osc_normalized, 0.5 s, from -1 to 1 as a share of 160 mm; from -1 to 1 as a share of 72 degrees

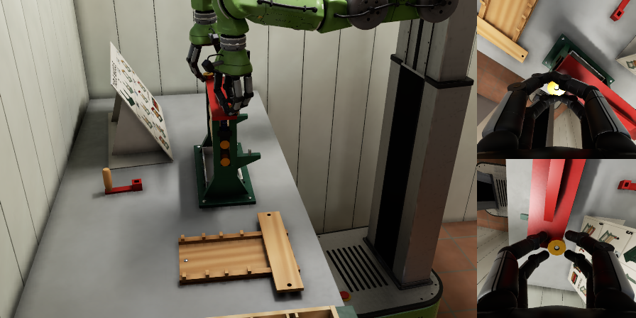R 549 -67 261, -1 0 -100, 99 13 -1, 26, tips 18 -21 147, 18 21 147, -18 21 147, -18 -21 147. L 535 186 261, 2 1 -100, 49 -87 0, 0, tips 22 -4 141, 18 -10 146, -18 0 143, -18 8 145. Base. Camera 785 1319 763, -20 -85 -49, -97 23 -1

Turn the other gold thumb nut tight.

[-0.002, 0.000, 0.001, 0.000, 0.000, 0.000, 0.58, 0.000, 0.000, 0.000, 0.000, 0.000, 0.000, 0.000, 0.000, 0.000, 0.000, 0.000, 0.000, 0.000, 0.002, -0.002, -0.005, -0.003, -0.228, 1.00, -0.010, 0.098, 0.056, 0.000, -0.080, 0.047, 0.000, 0.000, 0.000, 0.000, 0.014, 0.015, 0.000, 0.000, 0.000]
